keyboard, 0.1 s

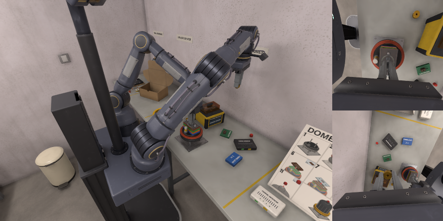R 334 346 747, 0 100 0, -66 0 -75, 24. L 106 549 726, 0 100 0, 86 0 51, 5. Base. Camera 1548, -4 54 84, 100 7 0

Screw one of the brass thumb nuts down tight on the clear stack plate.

R> x23 L> x5
